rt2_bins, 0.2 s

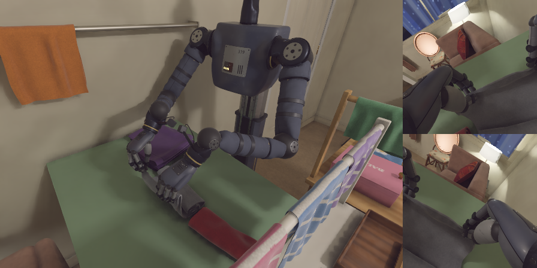R 595 -47 925, 12 19 -97, 99 -10 10, 1, tips 15 37 126, 21 51 126, 3 54 127, -13 47 122, -28 49 110. L 611 106 927, 8 -21 -97, -99 10 -11, 2, tips 16 -41 123, 22 -57 124, 4 -58 125, -12 -53 121, -28 -55 109. Base. Camera 905 490 1441, -65 -55 -53, -66 75 3

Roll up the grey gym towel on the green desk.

0 108 130 143 129 135 128 255 128 128 128 128 128 128 128 128 128 128 128 128 128 128 128 108 129 143 129 135 129 255 128 128 128 128 128 128 128 128 128 128 128 128 128 128 128 128 128 128
